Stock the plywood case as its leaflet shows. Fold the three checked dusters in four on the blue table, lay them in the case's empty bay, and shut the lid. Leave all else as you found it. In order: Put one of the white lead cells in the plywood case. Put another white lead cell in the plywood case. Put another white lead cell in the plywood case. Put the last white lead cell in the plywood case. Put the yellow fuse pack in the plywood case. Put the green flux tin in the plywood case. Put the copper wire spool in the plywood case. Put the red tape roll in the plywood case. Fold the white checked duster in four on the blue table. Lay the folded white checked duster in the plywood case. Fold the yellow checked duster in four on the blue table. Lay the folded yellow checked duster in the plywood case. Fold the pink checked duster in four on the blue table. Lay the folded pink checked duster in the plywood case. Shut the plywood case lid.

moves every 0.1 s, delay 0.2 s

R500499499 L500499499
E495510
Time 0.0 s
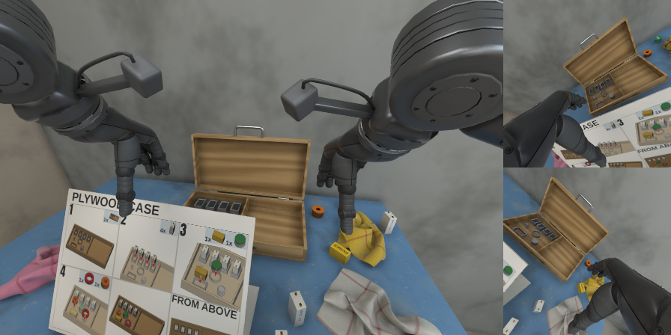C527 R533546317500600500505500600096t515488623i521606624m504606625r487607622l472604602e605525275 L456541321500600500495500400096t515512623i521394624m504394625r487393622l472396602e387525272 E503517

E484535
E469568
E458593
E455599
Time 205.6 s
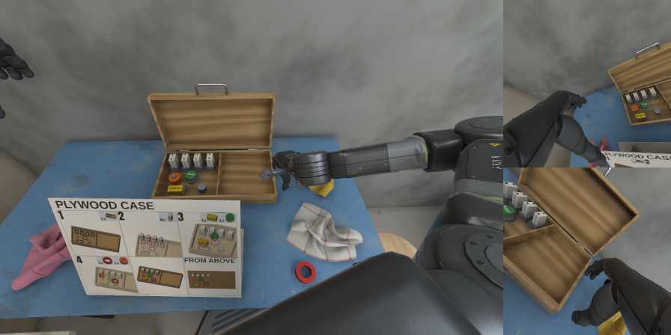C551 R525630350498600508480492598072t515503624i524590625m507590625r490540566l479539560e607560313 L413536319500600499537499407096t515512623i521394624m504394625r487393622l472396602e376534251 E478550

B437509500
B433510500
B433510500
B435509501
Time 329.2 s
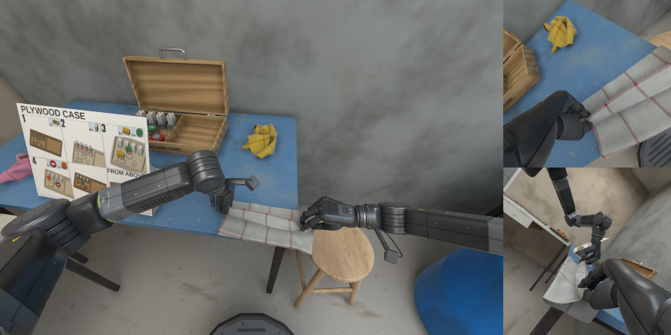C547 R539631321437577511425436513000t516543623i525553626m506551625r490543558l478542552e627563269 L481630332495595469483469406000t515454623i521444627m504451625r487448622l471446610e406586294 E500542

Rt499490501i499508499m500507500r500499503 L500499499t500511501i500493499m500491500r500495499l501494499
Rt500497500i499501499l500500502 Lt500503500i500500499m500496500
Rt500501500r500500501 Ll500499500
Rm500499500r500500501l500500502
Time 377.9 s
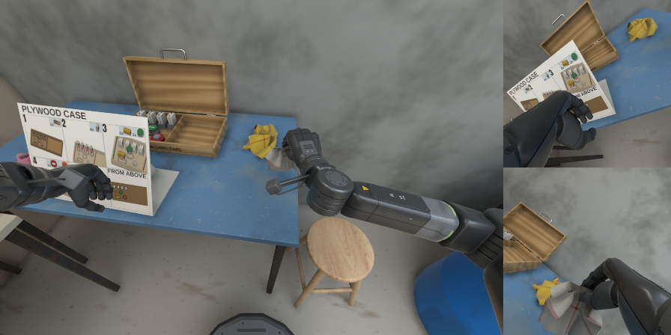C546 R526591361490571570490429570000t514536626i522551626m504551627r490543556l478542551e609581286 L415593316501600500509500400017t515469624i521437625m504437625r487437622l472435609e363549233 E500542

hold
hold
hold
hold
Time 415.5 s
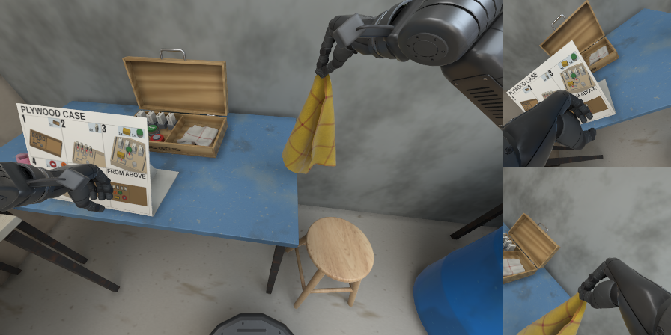C546 R538538362487587548478450584000t515540625i523545624m508550626r490543556l478542551e613547290 L415593316501600500509500400017t515469624i521437625m504437625r487437622l472435609e363549233 E500542

hold
hold
hold
hold
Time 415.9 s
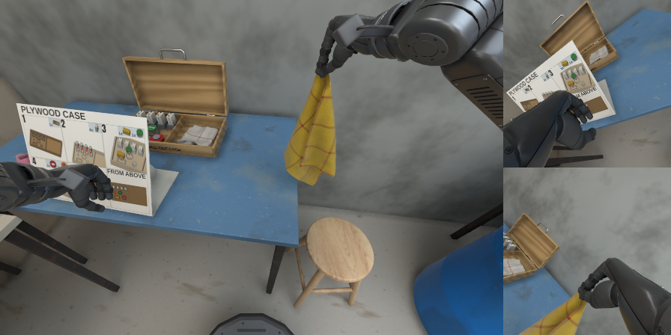C546 R538538362487587548478450584000t515540625i523545624m508550626r490543556l478542551e613547290 L415593316501600500509500400017t515469624i521437625m504437625r487437622l472435609e363549233 E500542

hold
hold
hold
hold
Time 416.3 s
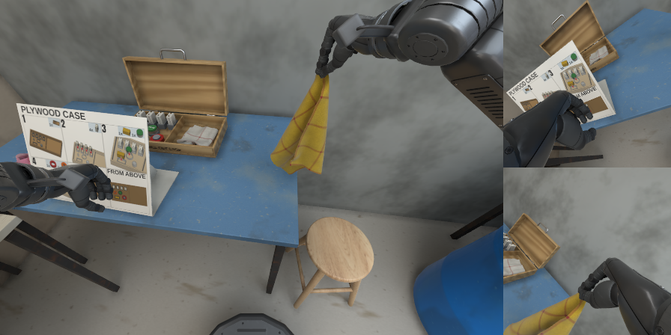C546 R538538362487587548478450584000t515540625i523545624m508550626r490543556l478542551e613547290 L415593316501600500509500400017t515469624i521437625m504437625r487437622l472435609e363549233 E500542

hold
hold
hold
hold
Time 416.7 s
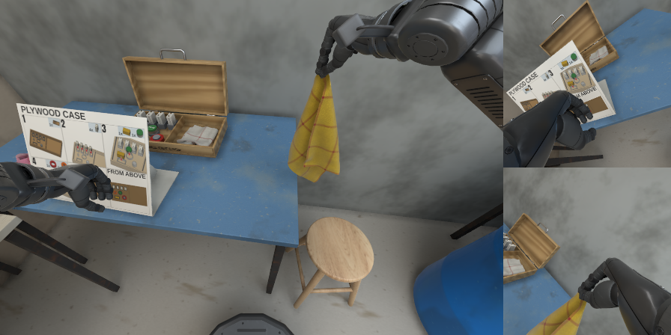C546 R538538362487587548478450584000t515540625i523545624m508550626r490543556l478542551e613547290 L415593316501600500509500400017t515469624i521437625m504437625r487437622l472435609e363549233 E500542

hold
hold
hold
hold
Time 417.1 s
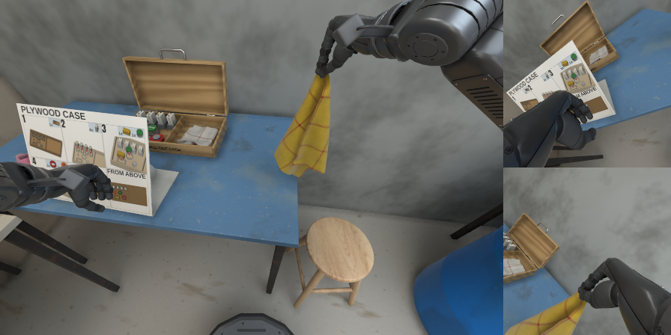C546 R538538362487587548478450584000t515540625i523545624m508550626r490543556l478542551e613547290 L415593316501600500509500400017t515469624i521437625m504437625r487437622l472435609e363549233 E500542

hold
hold
hold
hold
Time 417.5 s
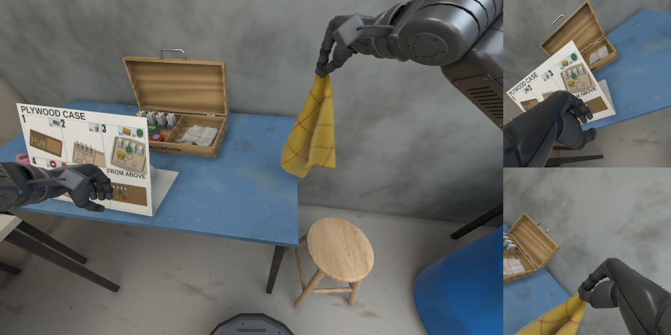C546 R538538362487587548478450584000t515540625i523545624m508550626r490543556l478542551e613547290 L415593316501600500509500400017t515469624i521437625m504437625r487437622l472435609e363549233 E500542

hold
hold
hold
hold
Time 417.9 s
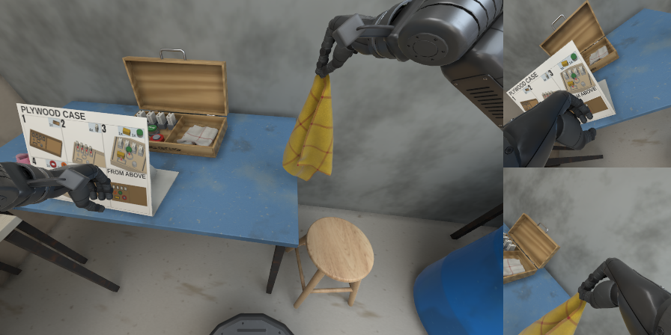C546 R538538362487587548478450584000t515540625i523545624m508550626r490543556l478542551e613547290 L415593316501600500509500400017t515469624i521437625m504437625r487437622l472435609e363549233 E500542

hold
hold
hold
hold
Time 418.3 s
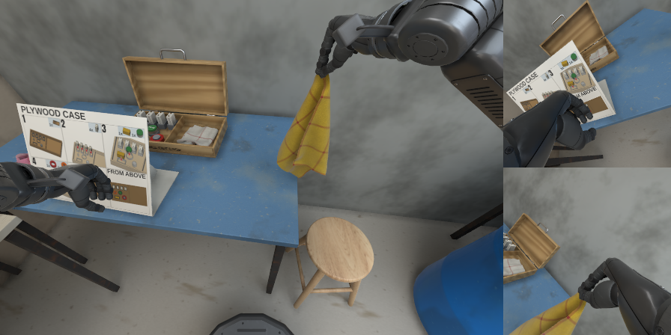C546 R538538362487587548478450584000t515540625i523545624m508550626r490543556l478542551e613547290 L415593316501600500509500400017t515469624i521437625m504437625r487437622l472435609e363549233 E500542

hold
hold
hold
hold
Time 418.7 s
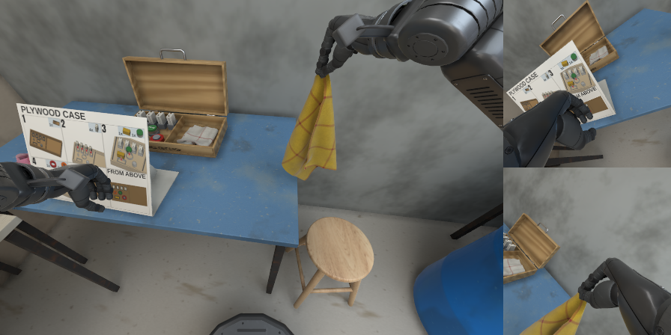C546 R538538362487587548478450584000t515540625i523545624m508550626r490543556l478542551e613547290 L415593316501600500509500400017t515469624i521437625m504437625r487437622l472435609e363549233 E500542

hold
hold
hold
hold
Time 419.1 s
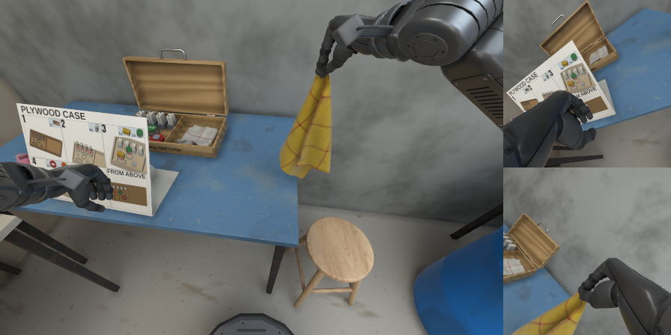C546 R538538362487587548478450584000t515540625i523545624m508550626r490543556l478542551e613547290 L415593316501600500509500400017t515469624i521437625m504437625r487437622l472435609e363549233 E500542

hold
hold
hold
hold
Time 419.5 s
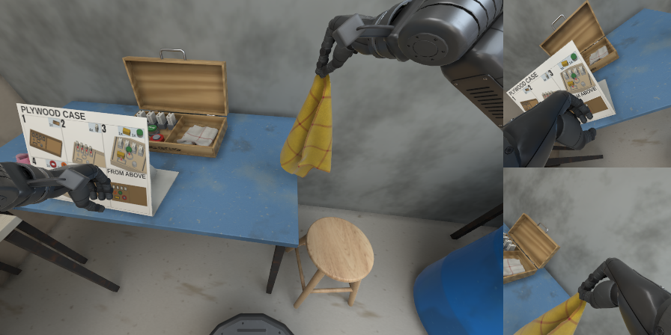C546 R538538362487587548478450584000t515540625i523545624m508550626r490543556l478542551e613547290 L415593316501600500509500400017t515469624i521437625m504437625r487437622l472435609e363549233 E500542

hold
hold
hold
hold
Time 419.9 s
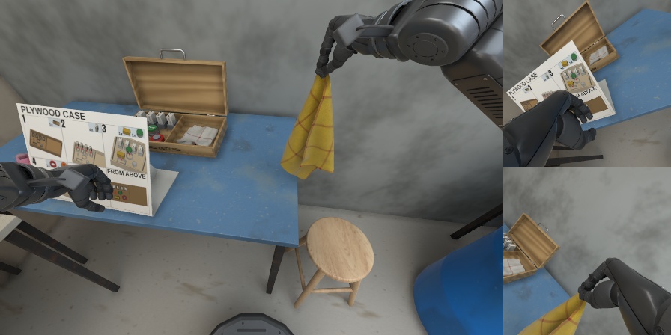C546 R538538362487587548478450584000t515540625i523545624m508550626r490543556l478542551e613547290 L415593316501600500509500400017t515469624i521437625m504437625r487437622l472435609e363549233 E500542

hold
hold
hold
hold
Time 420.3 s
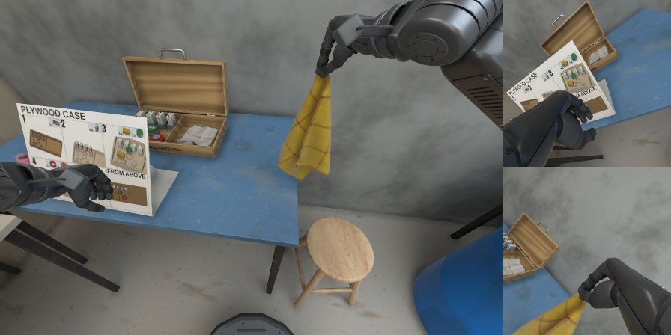C546 R538538362487587548478450584000t515540625i523545624m508550626r490543556l478542551e613547290 L415593316501600500509500400017t515469624i521437625m504437625r487437622l472435609e363549233 E500542

hold
hold
hold
hold
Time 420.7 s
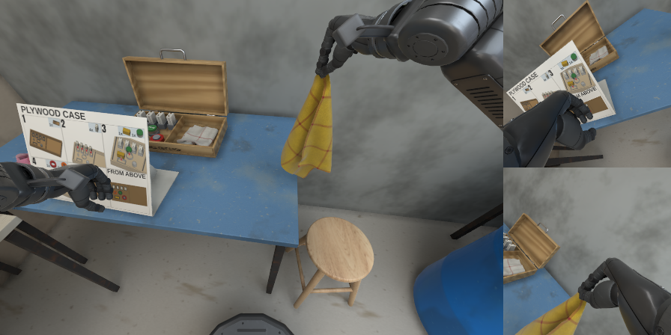C546 R538538362487587548478450584000t515540625i523545624m508550626r490543556l478542551e613547290 L415593316501600500509500400017t515469624i521437625m504437625r487437622l472435609e363549233 E500542

hold
hold
hold
hold
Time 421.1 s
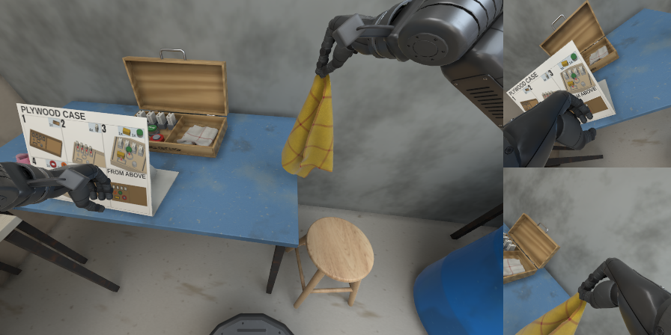C546 R538538362487587548478450584000t515540625i523545624m508550626r490543556l478542551e613547290 L415593316501600500509500400017t515469624i521437625m504437625r487437622l472435609e363549233 E500542

hold
hold
hold
hold
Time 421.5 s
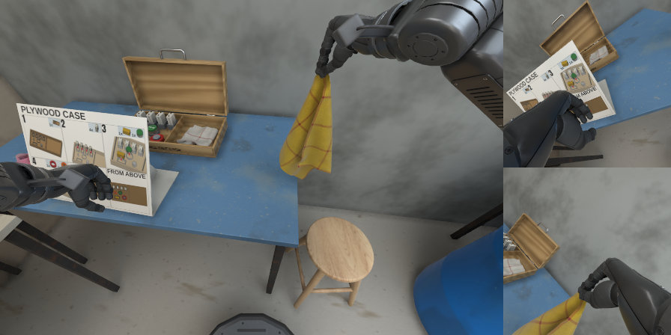C546 R538538362487587548478450584000t515540625i523545624m508550626r490543556l478542551e613547290 L415593316501600500509500400017t515469624i521437625m504437625r487437622l472435609e363549233 E500542

hold
hold
hold
hold
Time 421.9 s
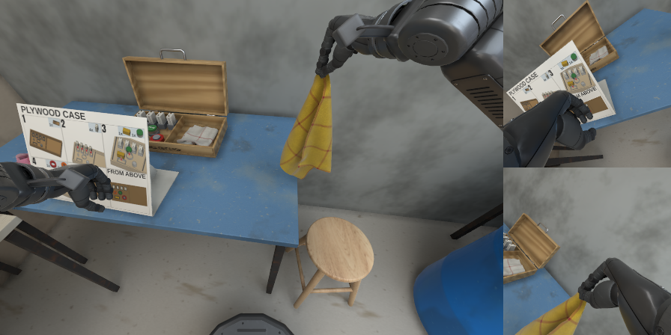C546 R538538362487587548478450584000t515540625i523545624m508550626r490543556l478542551e613547290 L415593316501600500509500400017t515469624i521437625m504437625r487437622l472435609e363549233 E500542

hold
hold
hold
hold
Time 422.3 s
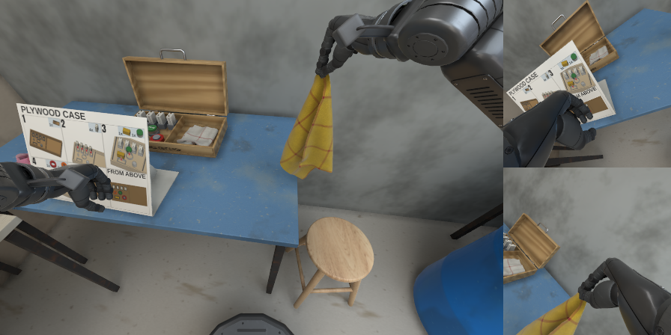C546 R538538362487587548478450584000t515540625i523545624m508550626r490543556l478542551e613547290 L415593316501600500509500400017t515469624i521437625m504437625r487437622l472435609e363549233 E500542

hold
hold
hold
hold
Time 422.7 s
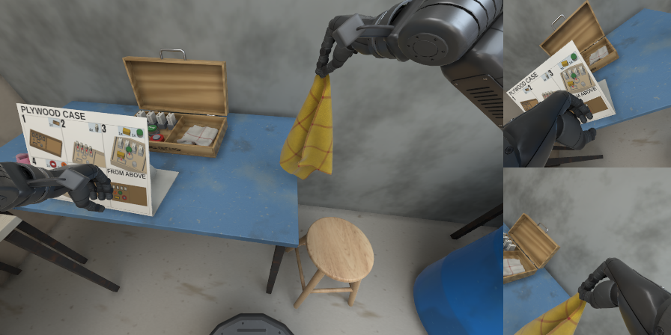C546 R538538362487587548478450584000t515540625i523545624m508550626r490543556l478542551e613547290 L415593316501600500509500400017t515469624i521437625m504437625r487437622l472435609e363549233 E500542

hold
hold
hold
hold
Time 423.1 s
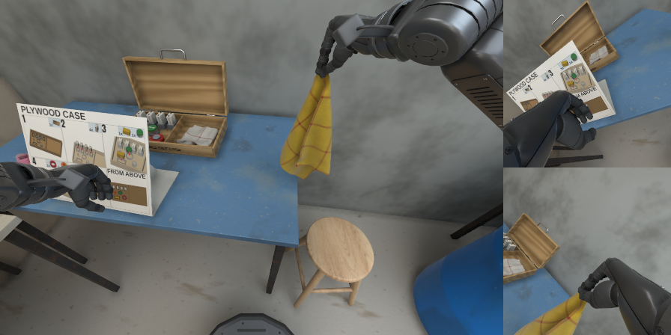C546 R538538362487587548478450584000t515540625i523545624m508550626r490543556l478542551e613547290 L415593316501600500509500400017t515469624i521437625m504437625r487437622l472435609e363549233 E500542

hold
hold
hold
hold
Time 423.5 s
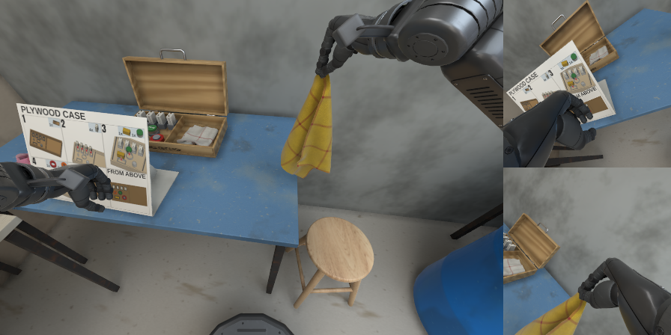C546 R538538362487587548478450584000t515540625i523545624m508550626r490543556l478542551e613547290 L415593316501600500509500400017t515469624i521437625m504437625r487437622l472435609e363549233 E500542

hold
hold
hold
hold
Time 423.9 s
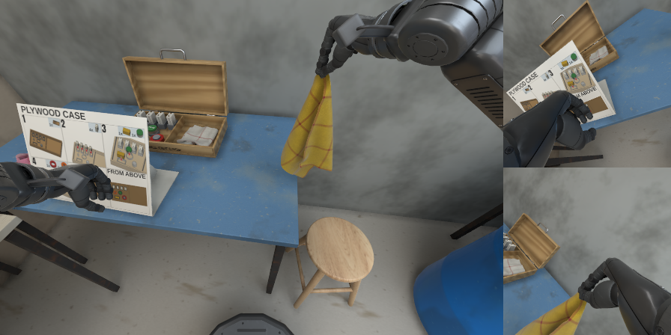C546 R538538362487587548478450584000t515540625i523545624m508550626r490543556l478542551e613547290 L415593316501600500509500400017t515469624i521437625m504437625r487437622l472435609e363549233 E500542

hold
hold
hold
hold
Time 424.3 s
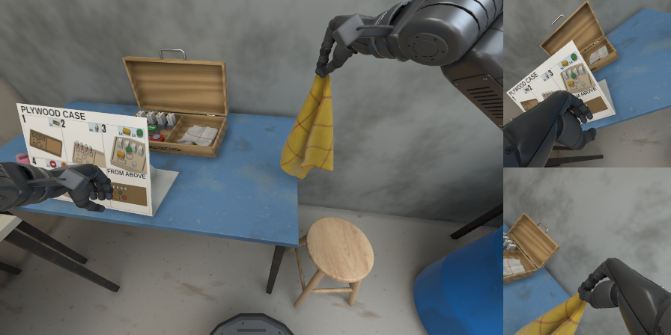C546 R538538362487587548478450584000t515540625i523545624m508550626r490543556l478542551e613547290 L415593316501600500509500400017t515469624i521437625m504437625r487437622l472435609e363549233 E500542

hold
hold
hold
hold
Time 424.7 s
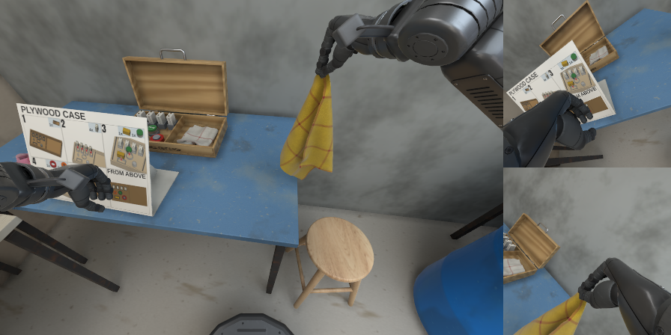C546 R538538362487587548478450584000t515540625i523545624m508550626r490543556l478542551e613547290 L415593316501600500509500400017t515469624i521437625m504437625r487437622l472435609e363549233 E500542

hold
hold
L518498503501499494500t500505500i500495500m500495500r500495500l500495500
L536498507503498487500
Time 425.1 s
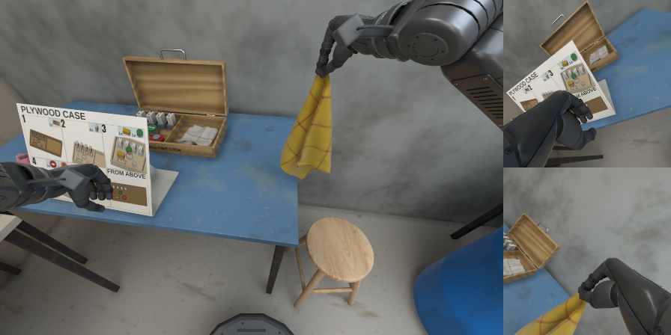C546 R538538362487587548478450584000t515540625i523545624m508550626r490543556l478542551e613547290 L415593316501600500509500400017t515469624i521437625m504437625r487437622l472435609e363549233 E500542

L547498509503498483500
L547498510503497483500
L546498509503497484500
L546498509504498484500
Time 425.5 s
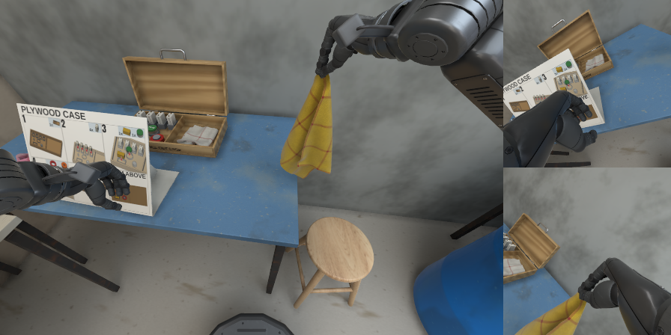C546 R538538362487587548478450584000t515540625i523545624m508550626r490543556l478542551e613547290 L427593318514599503511501401026t515474624i521433625m504433625r487433622l472431609e363551240 E500542

L545498509504498483500
L546499511504498483500
L545500511503497483500
L546500513503497483500e513519532
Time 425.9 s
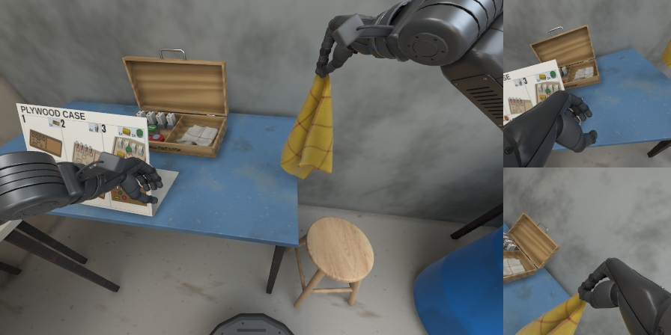C546 R538538362487587548478450584000t515540625i523545624m508550626r490543556l478542551e613547290 L445592323536593508514503401027t515474624i521433625m504432625r487432622l472431609e365557251 E500542

L545501514504497483500
L544501514504498483500
L545502513504498483500
L544501514504497483500
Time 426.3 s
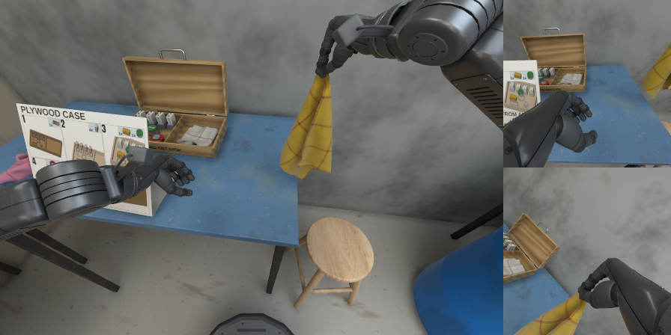C546 R538538362487587548478450584000t515540625i523545624m508550626r490543556l478542551e613547290 L464592328556582514519503402027t515474624i521433625m504432625r487432622l472431609e371565263 E500542

L545501514504497484500
L545501514503497483500e531533524
L545501513503497483500e533533520
L545502513504497483500e536536516
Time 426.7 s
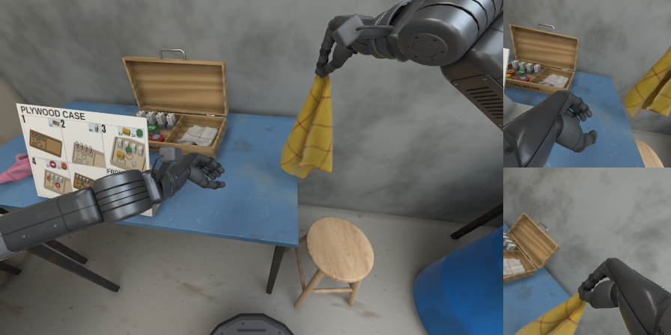C546 R538538362487587548478450584000t515540625i523545624m508550626r490543556l478542551e613547290 L483593334572566519523503403027t515474624i521432625m504432625r487432622l472431609e380577274 E500542

L544502513504497484500
L545503514504497483500
L544502514504497483500
L542502513503497484500e544534502
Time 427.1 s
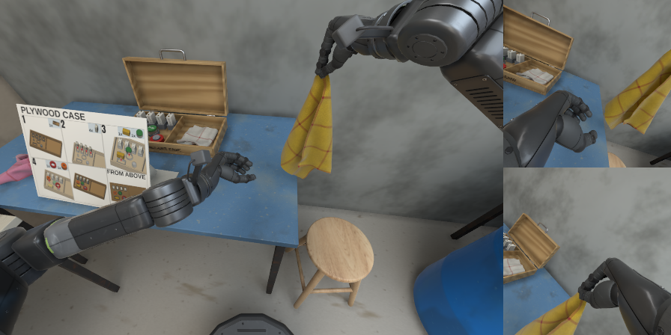C546 R538538362487587548478450584000t515540625i523545624m508550626r490543556l478542551e613547290 L501593340585547525527502404027t515474624i521433625m504432625r487432622l472431609e394591281 E500542

L528501508502498490500
hold
hold
L498498499
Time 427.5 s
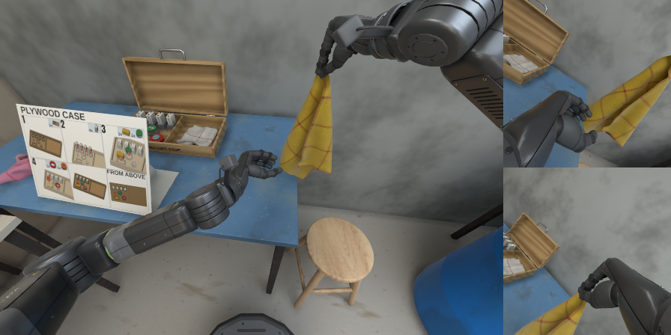C546 R538538362487587548478450584000t515540625i523545624m508550626r490543556l478542551e613547289 L517593345591528529530500405027t515474624i521432625m504432625r487432622l472431609e410604283 E500542

hold
hold
hold
hold
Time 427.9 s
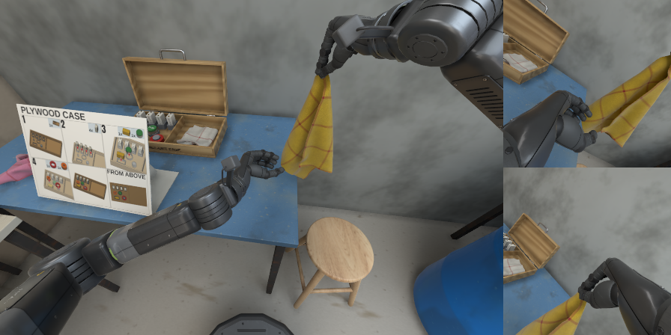C546 R538538362487587548478450584000t515540625i523545624m508550626r490543556l478542551e613547290 L517593346591528529531500405027t515474624i521432625m504432625r487432622l472431609e411604283 E500542

hold
L498499499
hold
L498499499
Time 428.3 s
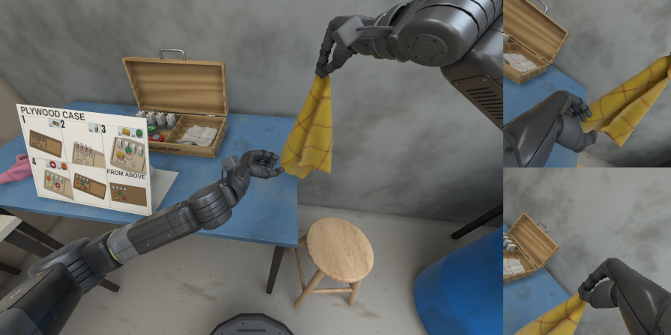C546 R538538362487587548478450584000t515540625i523545624m508550626r490543556l478542551e613547290 L517593346591528529531500405027t515474624i521432625m504432625r487432622l472431609e411604283 E500542

hold
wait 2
L507501502501499498500t500499500i500501500m500501500r500503500l500503500
L516504505501499496500t500495499i500503499
L521507507501498495500t500499500i500502500m500502500
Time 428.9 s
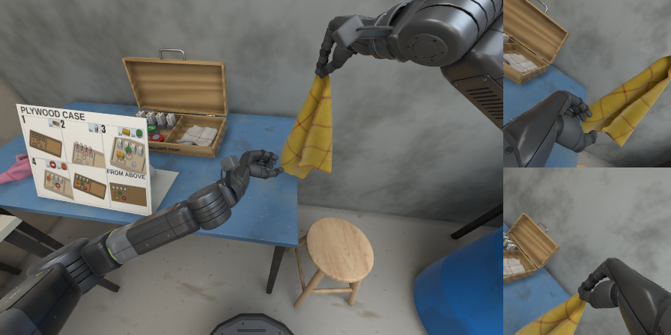C546 R538538362487587548478450584000t515540625i523545624m508550626r490543556l478542551e613547290 L517593346591528530531500405027t515474624i521433625m504432625r487432622l472431609e410604282 E500542

L520506507502498496500t500498500i500501500m500501500
L518504507502498497500t501492498i500504499m500502499e522509501
L517503506t500501500i500499500m500500501e520505504
L516503506500499499500t500496500i500503500m500502500e518503505
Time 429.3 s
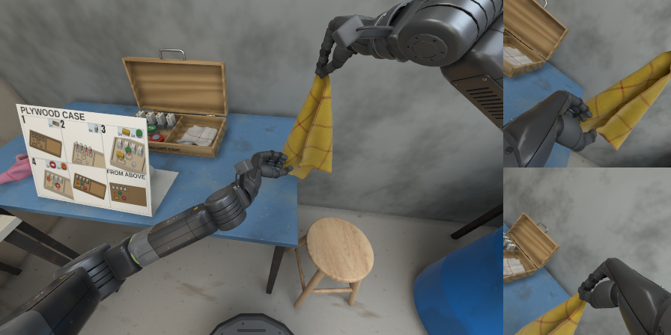C546 R538538362487587548478450584000t515540625i523545624m508550626r490543556l478542551e613547290 L525596349592522532533500406022t515471624i521435625m504434625r487435622l472433609e419610282 E500542

L516502505t499503502i500500501e517502504
L515501505t500497500i500502500r500505500l500505500e516501504
L515501504t500502500i500499500r500501500l501500500e515500504
L514502504t500502500r500499500
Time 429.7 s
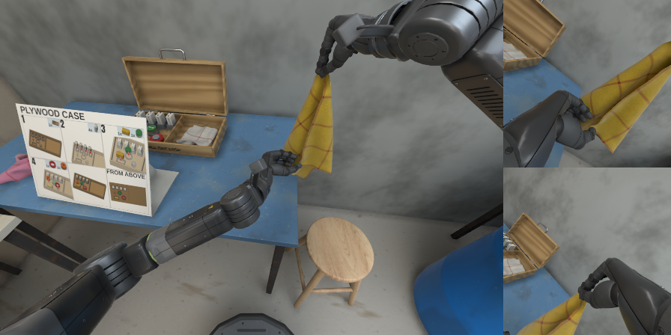C546 R538538362487587548478450584000t515540625i523545624m508550626r490543556l478542551e613547290 L532597352592521533534500406018t515469624i521437625m504436625r487436622l472434609e426611283 E500542

L513501504
L508500503l500499500
hold
hold
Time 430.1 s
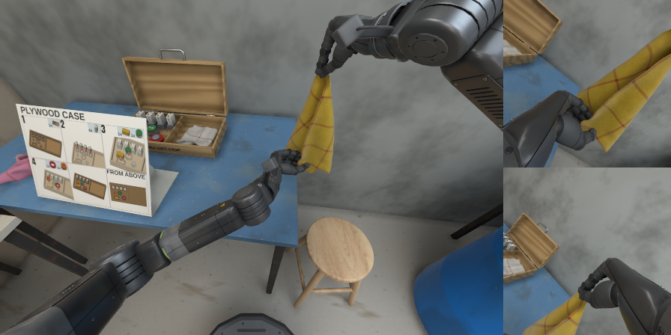C546 R538538362487587548478450584000t515540625i523545624m508550626r490543556l478542551e613547290 L537598354592521533534500406019t515470624i521436625m504436625r487436622l473434609e432611285 E500542

hold
hold
hold
hold
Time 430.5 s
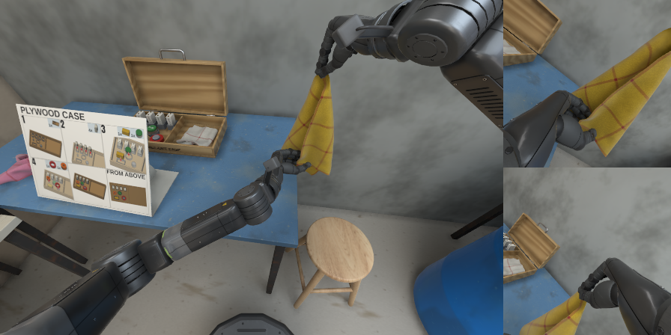C546 R538538362487587548478450584000t515540625i523545624m508550626r490543556l478542551e613547290 L538598354592521533534500406019t515470624i521436625m504436625r487436622l473433609e433611285 E500542

hold
hold
hold
hold
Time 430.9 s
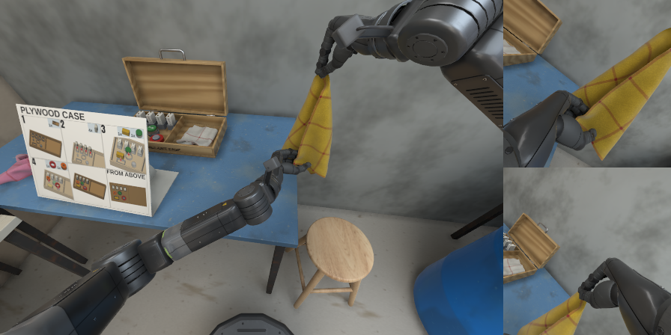C546 R538538362487587548478450584000t515540625i523545624m508550626r490543556l478542551e613547290 L538598354592521533534500406019t515470624i521436625m504436625r487436622l473433609e433611285 E500542

hold
hold
hold
hold
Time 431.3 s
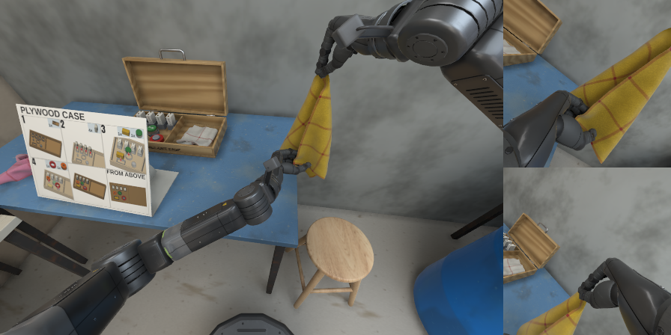C546 R538538362487587548478450584000t515540625i523545624m508550626r490543556l478542551e613547290 L538598354592521533534500406019t515470624i521436625m504436625r487436622l473433609e433611285 E500542

hold
hold
hold
hold
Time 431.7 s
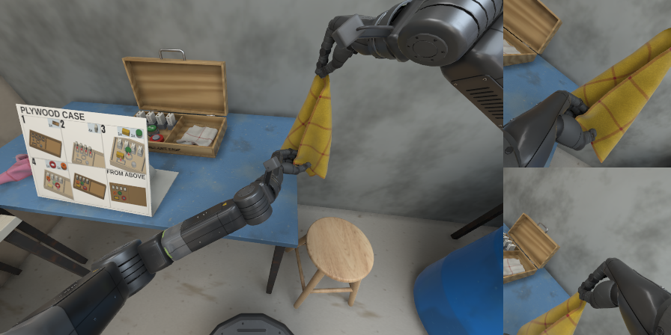C546 R538538362487587548478450584000t515540625i523545624m508550626r490543556l478542551e613547290 L538598354592521533534500406019t515470624i521436625m504436625r487436622l473433609e433611285 E500542

hold
hold
hold
hold
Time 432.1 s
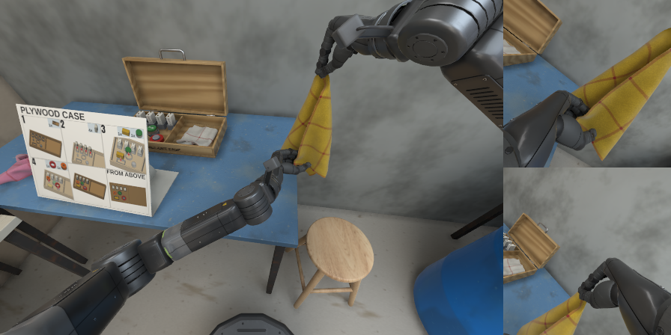C546 R538538362487587548478450584000t515540625i523545624m508550626r490543556l478542551e613547290 L538598354592521533534500406019t515470624i521436625m504436625r487436622l473433609e433611285 E500542

Lr500502500l500501500
L499498500t500496500i500504500m500504500r500506500l500505500
hold
Lt500496500i500505500m500504500r500506500l500505500
